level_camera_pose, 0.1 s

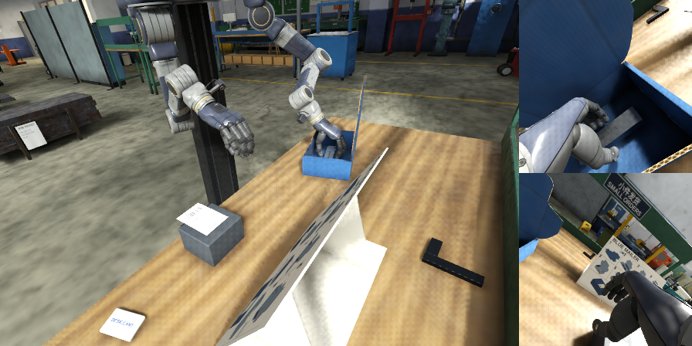R -77 318 633, 21 97 -16, 77 -26 -58, 45, tips 15 17 124, 21 77 125, 4 77 125, -12 77 121, -28 80 109. L 225 491 886, 0 100 0, -92 0 38, 46, tips 15 -16 125, 20 -77 126, 4 -77 125, -13 -77 122, -28 -76 110. Base. Camera 521, -4 53 85, 100 8 0
R481579408521597484577474442045t500500500i500500500m500500500r500500500l500500500 L556623472500600500408500538046t500500500i500500500m500500500r500500500l500500500 B500500500

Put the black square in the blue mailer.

L556623471500600500408500538049i500498500m500498500r500497500l500494500
